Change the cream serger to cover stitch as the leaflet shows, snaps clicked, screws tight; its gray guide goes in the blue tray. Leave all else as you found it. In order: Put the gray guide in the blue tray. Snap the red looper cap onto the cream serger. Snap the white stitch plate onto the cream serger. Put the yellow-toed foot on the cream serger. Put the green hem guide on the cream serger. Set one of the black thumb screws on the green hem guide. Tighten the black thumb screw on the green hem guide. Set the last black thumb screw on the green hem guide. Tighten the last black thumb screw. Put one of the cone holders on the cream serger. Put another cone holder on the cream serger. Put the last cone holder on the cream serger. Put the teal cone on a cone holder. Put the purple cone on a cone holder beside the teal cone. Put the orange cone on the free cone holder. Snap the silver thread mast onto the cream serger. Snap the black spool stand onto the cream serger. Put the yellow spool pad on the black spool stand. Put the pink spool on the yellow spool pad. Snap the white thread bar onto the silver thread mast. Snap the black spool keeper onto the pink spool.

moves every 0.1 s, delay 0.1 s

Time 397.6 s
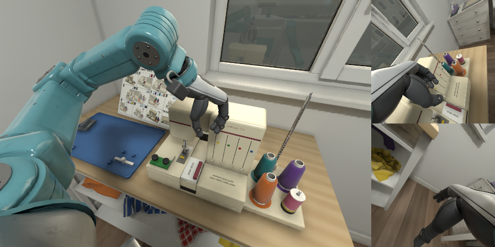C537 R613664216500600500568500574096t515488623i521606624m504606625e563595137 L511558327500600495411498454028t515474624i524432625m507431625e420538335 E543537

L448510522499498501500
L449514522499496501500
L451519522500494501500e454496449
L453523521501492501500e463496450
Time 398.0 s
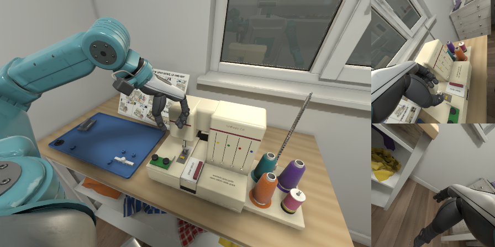C537 R613664216500600500568500574096t515488623i521606624m504606625e563595137 L491562335499600493413496451028t515474624i524432625m507431625e402537320 E543537

L455527521501491500500e472497453
L456531520501490500500e479498457
L458534519501488501500
L460537518501487501500
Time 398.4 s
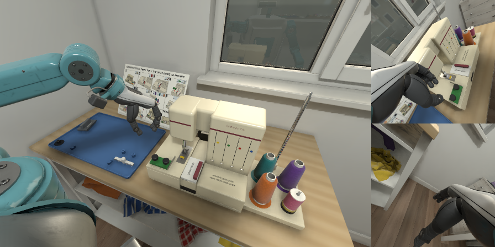C537 R613664216500600500568500574096t515488623i521606624m504606625e563595137 L469575345500600495421497439028t515474624i524432625m507431625e387535296 E543537

L463539518501486500500
L464541517502485500500
L466543516502484501500e496501486
L468544516502484501500e498504494
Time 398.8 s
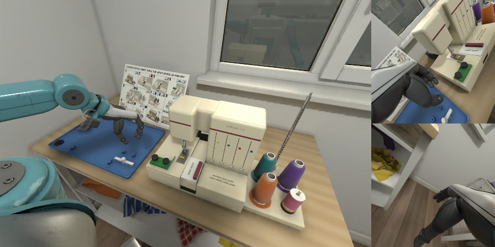C537 R613664216500600500568500574096t515488623i521606624m504606625e563595137 L455590352501600496433498425028t515474624i524432625m507431625e385534288 E543537

L470545515502484501500e499507499
L472545514502484501500e499511501
L477540512502485501500
L483531510501488500500
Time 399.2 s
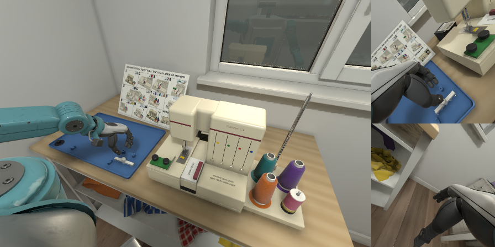C537 R613664216500600500568500574096t515488623i521606624m504606625e563595138 L441612359501600499455499411028t515474624i524432625m507431625e384539288 E543537

L489520506501492500500
hold
L500501501
hold
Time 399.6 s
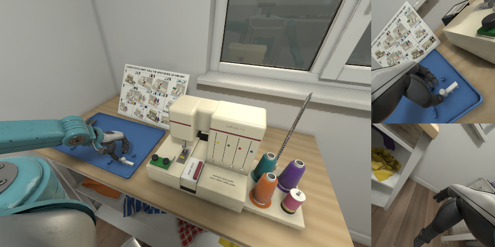C537 R613664216500600500568500574096t515488623i521606624m504606625e563595137 L437619361501600500464500407028t515474624i524432625m507431625e384541288 E543537

hold
L501509501500501501500
L502517501
L502520501
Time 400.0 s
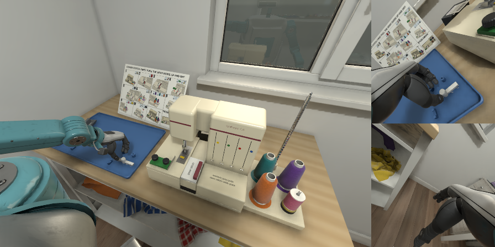C537 R613664216500600500568500574096t515488623i521606624m504606625e563595138 L437621361500600500463500407028t515474624i524432625m507431625e385542290 E543537

L500517501
L500510500
L500503500
hold
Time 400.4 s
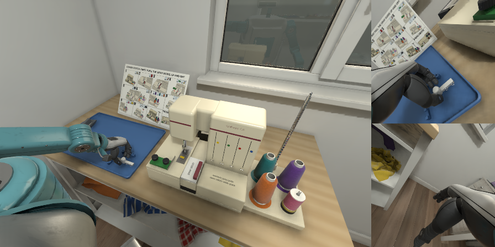C537 R613664216500600500568500574096t515488623i521606624m504606625e563595137 L438627361500600500463500407028t515474624i524432625m507431625e386544292 E543537

Lt500497500i500503500m500502500
Lt500495500i500505500m500505500
Lt500495500
Lt500495500i500505500m500505500
Lt500496500i500505500m500505500
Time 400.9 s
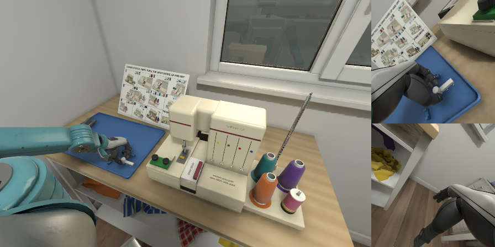C537 R613664216500600500568500574096t515488623i521606624m504606625e563595138 L438627361500600500463500407020t515470624i524436625m507435625e386544292 E543537

Lt500496500i500505500m500505500
Lt500495500i500505500m500505500
Lt499500500i500506500m499500500
Lt500496498i500502499m500501499
